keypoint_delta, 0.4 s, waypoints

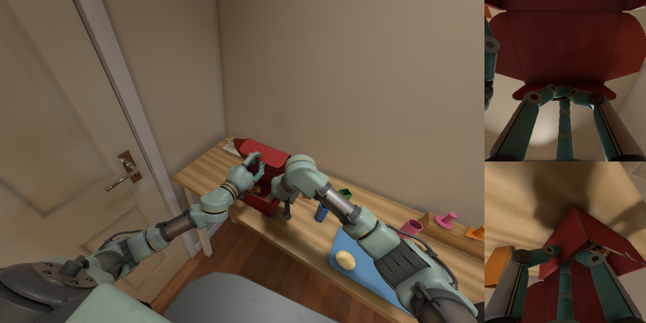R 127 557 438, -10 91 41, -82 -30 48, 4, tips 0 -17 146, 6 4 146, -5 3 147. L 56 432 505, 58 -7 81, -68 50 53, 0, tips 0 5 146, 6 -4 146, -9 -6 146. Base. Head 23 41. Camera 627, 0 66 75, 100 0 0

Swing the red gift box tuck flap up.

R500499500503501498496499502t500496500i509506498m490505499 L499469500496529501504525499t500512500i508496499m496498499 B500500500
